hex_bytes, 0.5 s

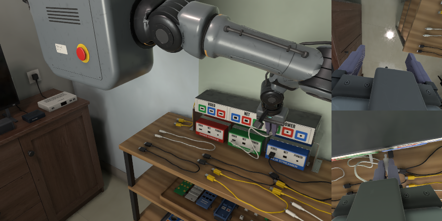R 375 541 840, 24 92 32, 80 1 -60, 10. L -279 345 1256, 0 100 0, 80 0 -60, 94. Base. Camera 704, -2 46 89, 100 5 0

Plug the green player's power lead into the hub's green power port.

8618048387EF817809FF2800800800800800800000800800800
